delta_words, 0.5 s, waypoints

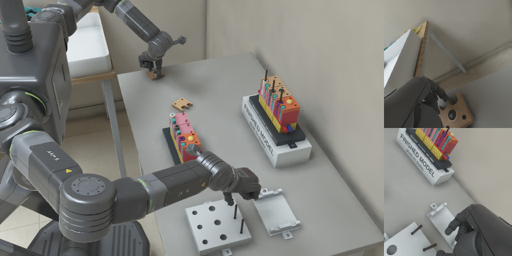R 114 913 713, 0 100 1, 81 -1 59, 17, tips 15 25 124, 15 69 126, 6 44 74, -10 40 66, -21 39 59. L -164 1020 1442, -1 100 0, 52 0 -85, 33, tips 15 -14 124, 15 -80 125, 6 -44 69, -10 -40 61, -22 -40 55. Base. Camera 1037, -1 68 73, 100 1 0

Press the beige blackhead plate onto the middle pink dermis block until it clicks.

R right 1 tipaway 0 close 1t500500500i500500500m500500500r500500500l500500500 L right 5 up 15 near 3 cw 3 close 14t501480497i502520497m500499495r500498496l500498497 B501500500
